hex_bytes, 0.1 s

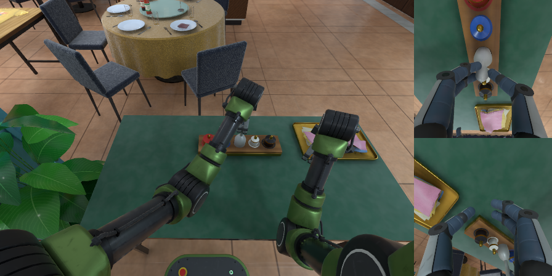R 391 590 379, 0 100 0, -68 0 -74, 28, tips 0 -23 145, 12 22 146, -12 22 147. L 146 586 513, 4 100 -4, 18 3 98, 13, tips 0 16 145, 12 -11 146, -12 -16 146. Base. Head 0 52. Camera 727, 0 79 61, 100 0 0

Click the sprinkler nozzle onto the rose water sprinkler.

800800800800800800C72800800800800800800800800800800800800800800800DA18008118028007F18018007EC801800800800800800
